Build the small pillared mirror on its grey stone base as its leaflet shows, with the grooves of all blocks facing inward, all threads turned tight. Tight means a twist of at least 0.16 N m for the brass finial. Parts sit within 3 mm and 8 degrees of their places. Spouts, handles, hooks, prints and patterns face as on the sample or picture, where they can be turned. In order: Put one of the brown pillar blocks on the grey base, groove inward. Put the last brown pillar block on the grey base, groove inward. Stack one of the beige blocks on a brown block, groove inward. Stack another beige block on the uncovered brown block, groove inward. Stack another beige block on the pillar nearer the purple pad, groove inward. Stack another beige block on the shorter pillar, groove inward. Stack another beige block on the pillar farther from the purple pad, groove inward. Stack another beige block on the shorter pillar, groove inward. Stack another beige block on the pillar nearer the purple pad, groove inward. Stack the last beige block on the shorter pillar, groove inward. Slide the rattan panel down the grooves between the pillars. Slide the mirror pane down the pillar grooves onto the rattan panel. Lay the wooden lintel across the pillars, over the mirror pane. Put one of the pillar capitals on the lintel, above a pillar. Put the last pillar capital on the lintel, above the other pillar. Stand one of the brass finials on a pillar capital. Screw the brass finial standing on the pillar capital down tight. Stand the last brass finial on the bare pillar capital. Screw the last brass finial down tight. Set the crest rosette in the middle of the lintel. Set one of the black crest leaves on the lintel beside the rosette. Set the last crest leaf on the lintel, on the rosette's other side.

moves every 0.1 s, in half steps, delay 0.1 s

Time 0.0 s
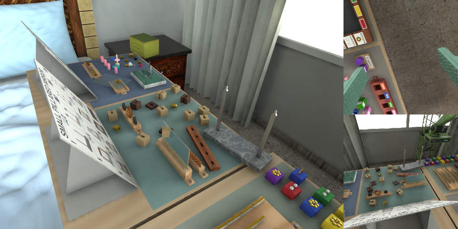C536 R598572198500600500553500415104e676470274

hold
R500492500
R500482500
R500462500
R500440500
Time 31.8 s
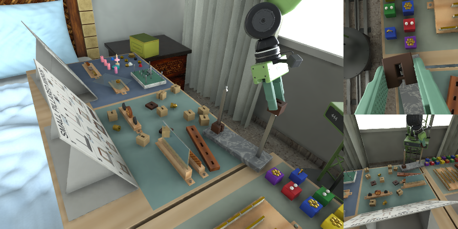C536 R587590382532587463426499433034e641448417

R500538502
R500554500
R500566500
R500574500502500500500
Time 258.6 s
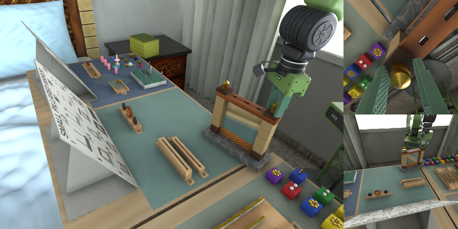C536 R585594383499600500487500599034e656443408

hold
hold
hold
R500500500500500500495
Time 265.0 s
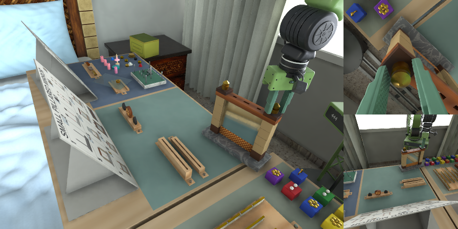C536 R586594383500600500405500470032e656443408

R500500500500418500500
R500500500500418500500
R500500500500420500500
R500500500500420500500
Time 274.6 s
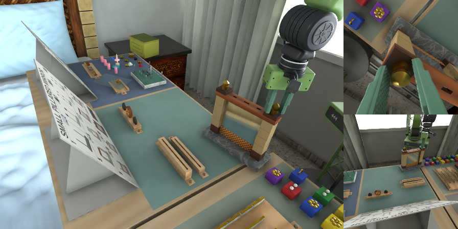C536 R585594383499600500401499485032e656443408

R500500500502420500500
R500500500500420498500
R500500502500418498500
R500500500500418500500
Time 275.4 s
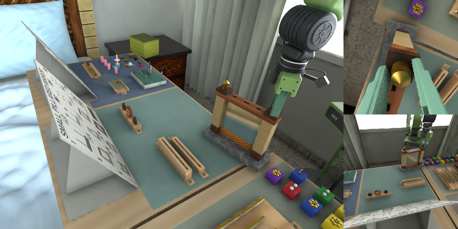C536 R585594384500600500474500403032e656443408

R500500500500418500500
R500500500502420500500
R500500500502420500500
R500500498500418500500
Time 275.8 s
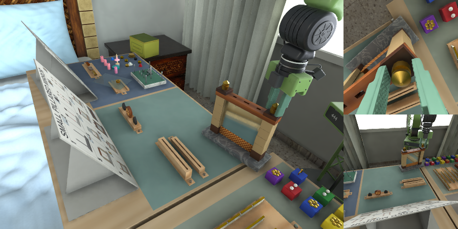C536 R585594383499600501543501410032e656443408

R500500500500418500500
R500500500500418500500
R500500500500420500500
R500500500500420500500
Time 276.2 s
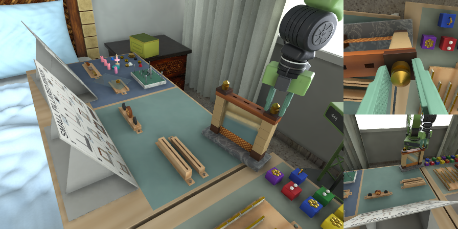C536 R585594383499600500588501452032e656443408

R500500500502418500500
R500500500502418500500
R500500500500420500500
R500500500500420500500
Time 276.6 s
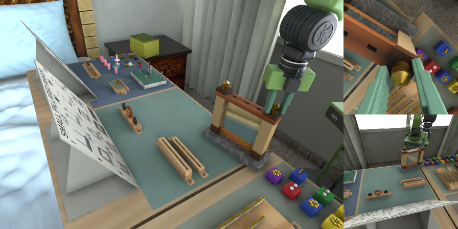C536 R585594383499600500600501504032e656443408

R500500500500418500500
R502500500500418500500
R500500502502420500500
R500500500502420500500
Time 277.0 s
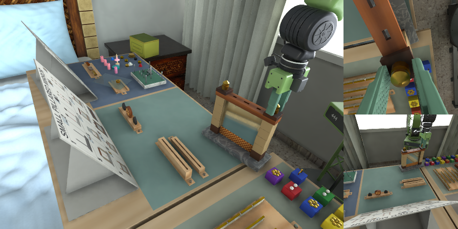C536 R585594384499600500574500567032e656443408

R500500500500418498500
R500500500500418498500
R500500500500418500500
R500500500500422500500
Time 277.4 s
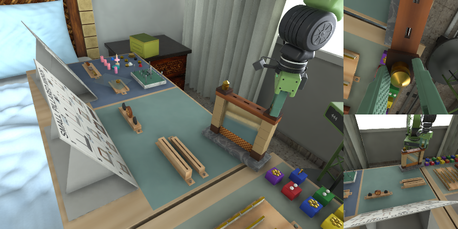C536 R586594383500600500520500598032e656443408

R500500500500438500500
R498500500500458500500
R500500500500478500500
hold
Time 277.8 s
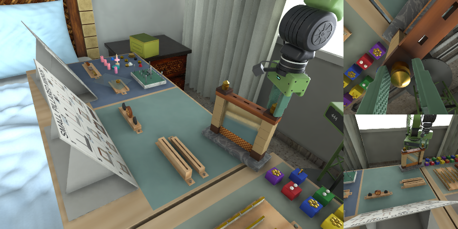C536 R585594384500600500486500599032e656443408

hold
hold
R500500500500500500488
hold
hold
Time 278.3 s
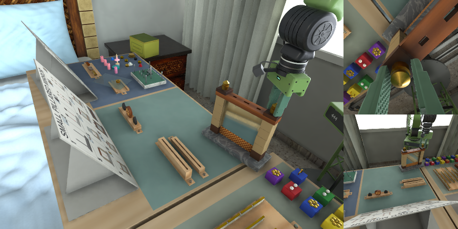C536 R585594383500600500485500599024e656443408

hold
hold
R500500500500500500495
R500500500500510500500
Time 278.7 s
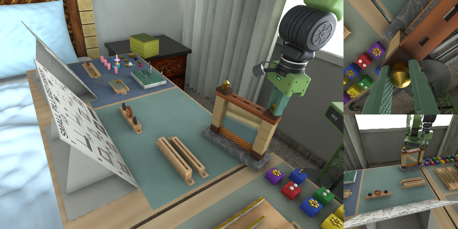C536 R585594384500600500485500599023e656443408

R500500500500524500500
R500500500500544500500
R500500500500564500500
R500500500500576502500
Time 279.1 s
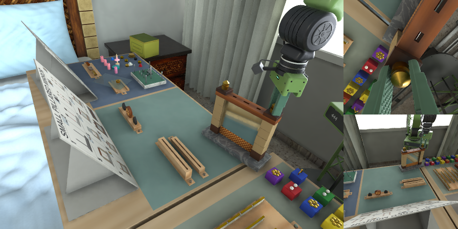C536 R585594384500600500518500598023e656443408

R500500500500580502500
R500500500500582500500
R500500500498582500500
R500500500498580500500
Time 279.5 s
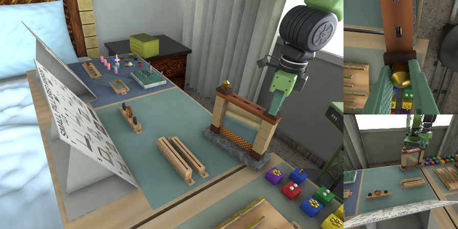C536 R585594384499600500572500570023e656443408

R500500500500580500500
R500500500500582500500
R500500500500582500500
R500500500500582500500
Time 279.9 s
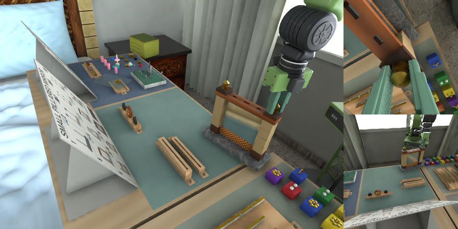C536 R585595384500600501599500515023e656443408

R500500500500582500500
R500500500500580500500
R500500500500580502500
R500500500500582502500
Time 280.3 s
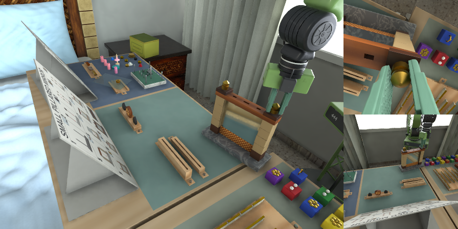C536 R586595384500600501589501455023e656443408

R500500500498582500500
R500500500498580500500
R500500500500580500500
R500500500500582500500
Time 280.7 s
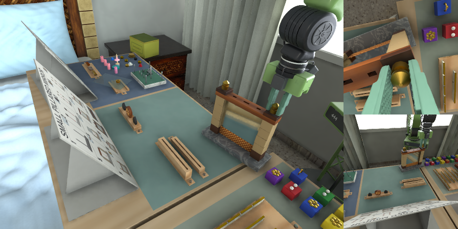C536 R586595384500600500546500411023e656443408

R500500500500582500500
R500500500500582500500
R500500500500580500500
R500500500500580502500
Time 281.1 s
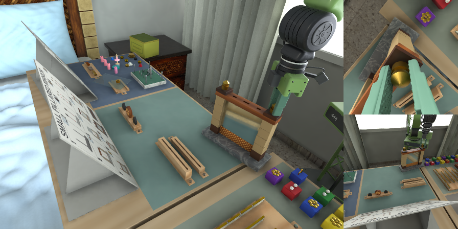C536 R586595384500600500486500401023e656443408

R500500500500582502500
R500500500500582500500
R500500500498580500500
R500500500498580500500
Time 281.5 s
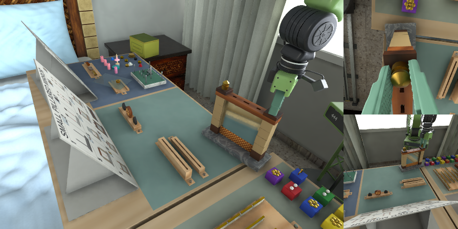C536 R586595383499600500431500428023e656443408

R500500500500582500500
R500500500500582500500
R500500500500582500500
R500500500500582500500
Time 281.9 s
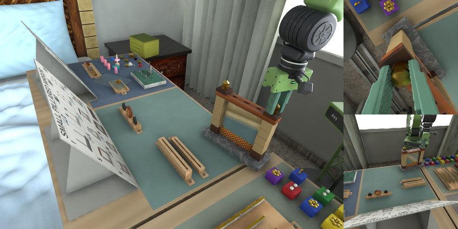C536 R585595383500600500402500482023e656443408

R500500500500580500500
R500500500500580502500
R500500500500582502500
R500500500500582500500
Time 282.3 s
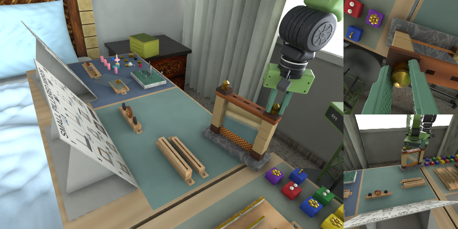C536 R585595383499600501407499536023e656443408

R500500500500580500500
R500500500500570500500
R500498500498554500500
R500498500500532502500
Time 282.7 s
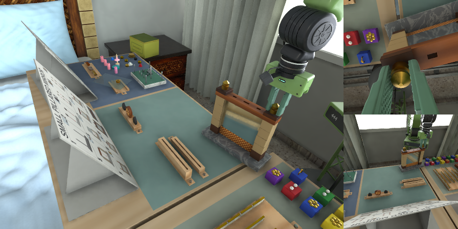C536 R585595383500600500443500582023e656443408

R500498500500512500500
hold
R500500500500500500500
hold
hold
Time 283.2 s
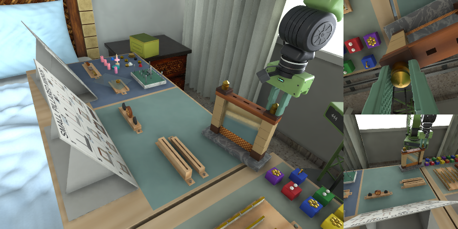C536 R585595383500600500448500585023e656443408

R500500500500500500510
R500500500500500500509
hold
hold
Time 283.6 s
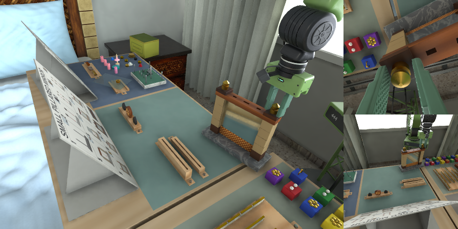C536 R585595383500600500448500585032e656443408

R500498500500492500500
R500498500500476500500
R500498500500456500500
R500498500500436500500
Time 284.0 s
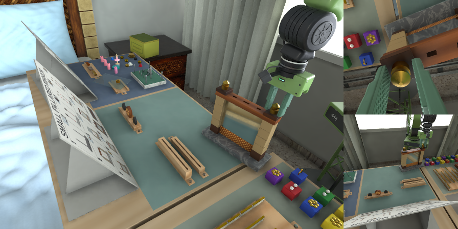C536 R585594383500600500433500575032e656443408

R500500500500424500500
R500500500500420500500
R500500500500418500500
R500500500500418500500
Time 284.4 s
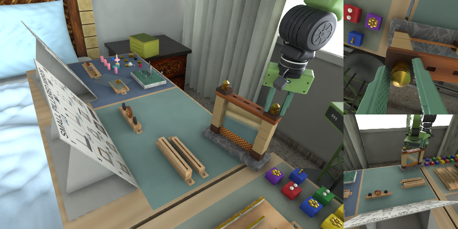C536 R585594383500600500403500524032e656443408

R500500500500420500500
R500500500500420500500
R500500500500420500500
R500500500502418500500
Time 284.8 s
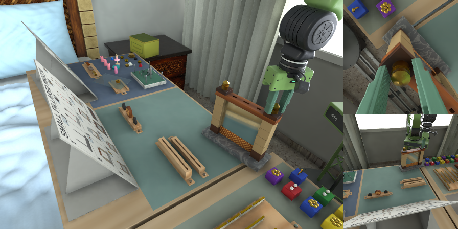C536 R585594383499600500407499463032e656443408

R500500500502418500500
R500500500500420500500
R500500500500420500500
R500500500500418500500
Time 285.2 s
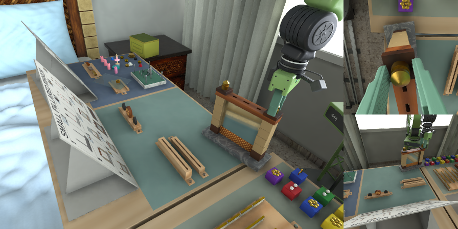C536 R585594384499600500446500416032e656442408

R500500500500418498500
R500500500500420498500
R500500500500420500500
R500500500500420500500
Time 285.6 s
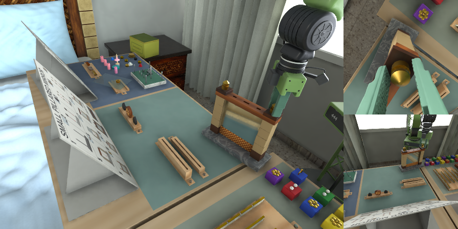C536 R585594383500600500505500400032e656443408

R500500500502418500500
R500500500500418500500
R500500500500420500500
R500500500500420500500
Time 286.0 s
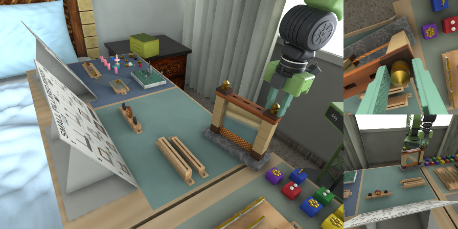C536 R585594384500600500556500417032e656443408

R500500498500418500500
R500500500500418500500
R500500500500420500500
R500500500500420500500
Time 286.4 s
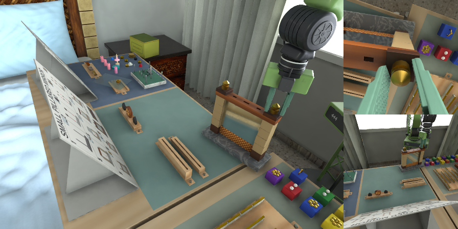C536 R585594383500600500596500473032e656443408

R500500500502420500500
R500500500502420500500
R500500500500418500500
R500500502500418500500
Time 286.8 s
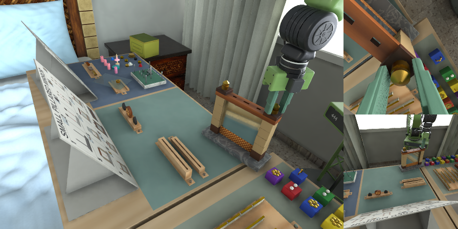C536 R585594383500600500594500534032e656443408

R500500500500420500500
R500500500500420500500
R500500500500418500500
R500500500500418500500
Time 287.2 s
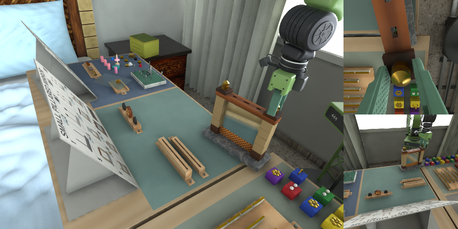C536 R585594383499600500557500582032e656443408

R500500500500420500500
R500500500500420500500
R500500500500430500500
R500500500502448500500
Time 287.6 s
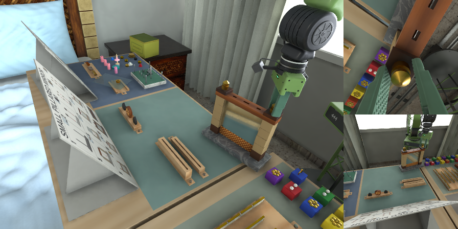C536 R585594383499600500502500600032e656443408

R500500500502468500500
R500500500500486500500
hold
R500500500
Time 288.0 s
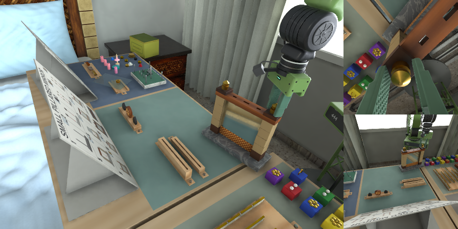C536 R585594383499600500487500599032e656443408

hold
R500500500500500500482
hold
hold
hold
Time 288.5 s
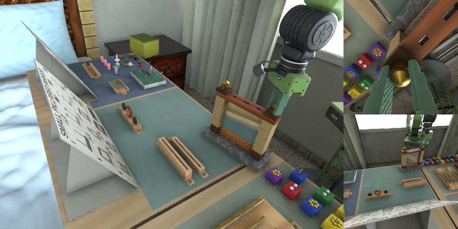C536 R585594383499600500487500599022e656443408

hold
hold
R500502500500508500490
R500506500500524500500
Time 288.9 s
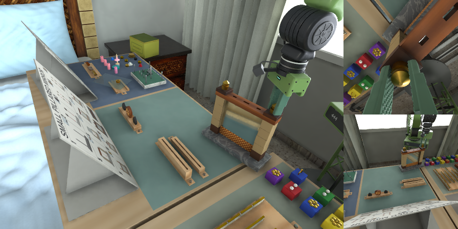C536 R585594383499600500489500599021e656443408

R500508500500544500500
R500508500500564500500
R500508500500578500500
R500508500500582500500
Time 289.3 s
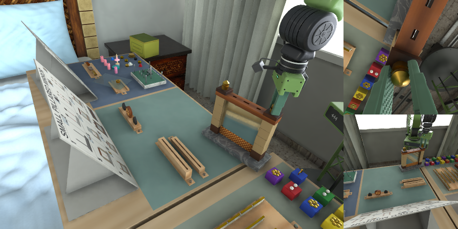C536 R585594384500600501533500594021e656443408

R500508500500582500500
R500508500498582500500
R500508500498582502500
R500508500500582502500
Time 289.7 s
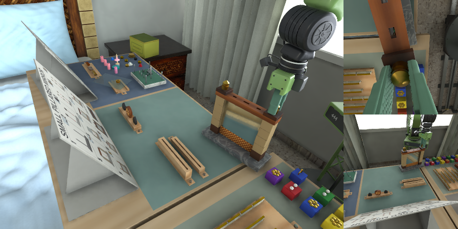C536 R585594384500600500582500557021e656443408

R500508500500582500500
R500508500500582500500
R500508500500582500500
R500508500500582502500
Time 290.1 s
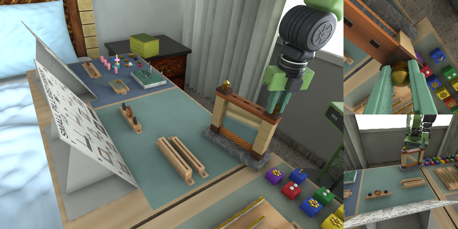C536 R585594384500600500600500499021e656443408

R500508500500582502500
R500508500500582500500
R500508500500582500500
R500508500500582502500
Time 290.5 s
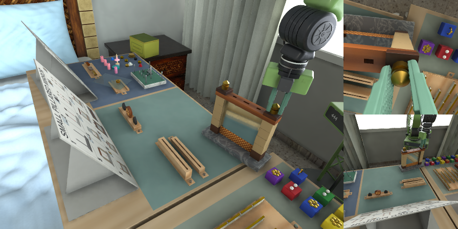C536 R586594384500600501581500441021e656443408

R500508500500582502500
R500508500500582502500
R500508500500582502500
R500508500500582502500
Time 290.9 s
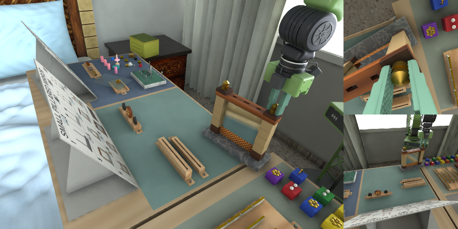C536 R586594384500600500532500405021e656443408

R500508500500582502500
R500508500500582502500
R500508500500584502500
R500508500500584500500
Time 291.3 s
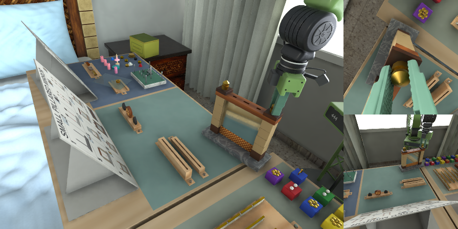C536 R586595383500600500470500404021e656443408

R500508500500582500500
R500508500500582502500
R500508500500582502500
R500508500500582500500
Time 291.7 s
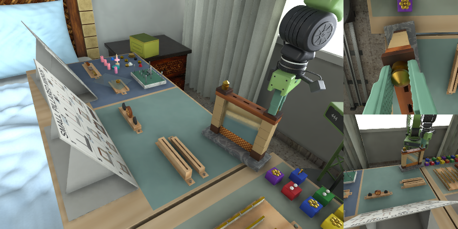C536 R586595383500600501420500439021e656443408

R500508500498582500500
R500508500498582502500
R500508500500582502500
R500508500500582500500
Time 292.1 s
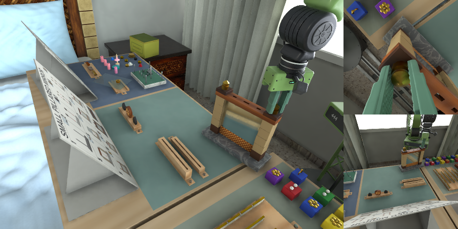C536 R585595383500600500400500497021e656443408

R500508500500582500500
R500508500500582502500
R500508500500582502500
R500506500500582502500
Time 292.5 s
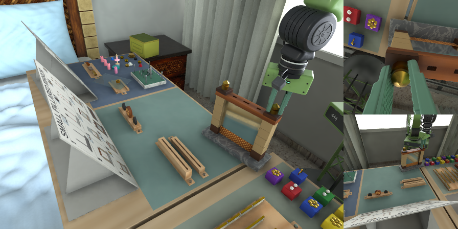C536 R585595383500600500417500555021e656443408

R500506500500572502500
R500506500500554502500
R500506500500534502500
hold
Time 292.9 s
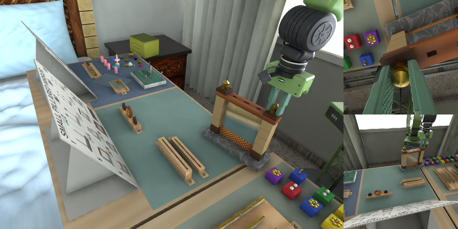C536 R585595383500600500446500584021e656443408

hold
hold
R500502500
R500498500
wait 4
R500496500
hold
hold
R500496500500502500512
hold
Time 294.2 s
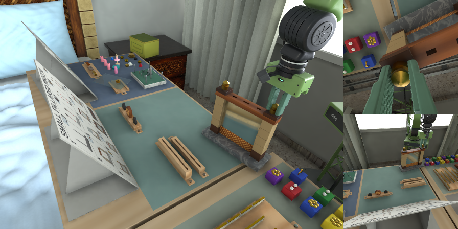C536 R585595383500600500447500585021e656443408

R500496500500500502500
hold
hold
hold
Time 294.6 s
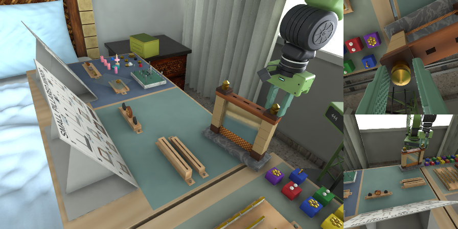C536 R585594383499600500448499585033e657442408

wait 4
R500502500
hold
hold
hold
R500500500500484500500
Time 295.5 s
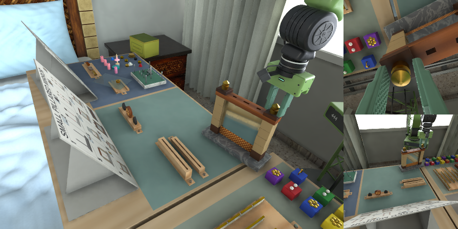C536 R585594383499600500448499585033e656443408

R500500500500466500500
R500500500500446500500
R500500500500428500500
R500500500500420500500
